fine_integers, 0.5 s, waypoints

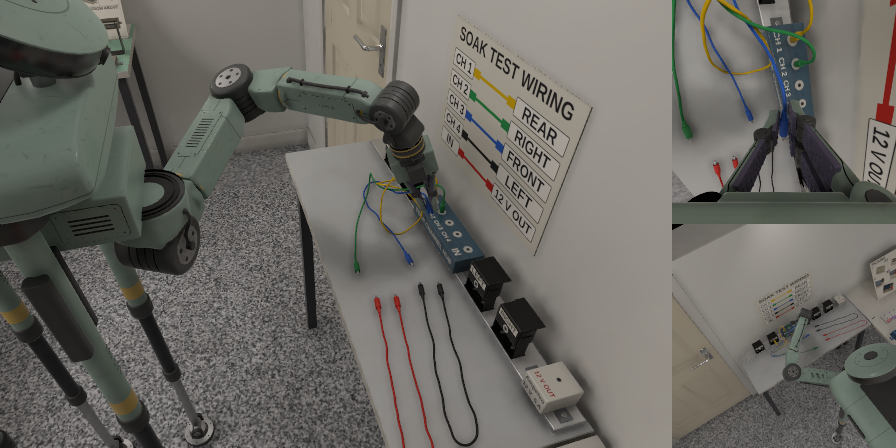R 753 34 145, 38 1 -93, 91 -20 37, 10. Base. Camera 374 -657 756, 19 73 -66, 97 -26 -1
75272,3391,14470,22252,18183,4434,1017,0,0,0

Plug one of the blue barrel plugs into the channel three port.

77186,4212,16588,24361,9438,11375,0,0,0,-1
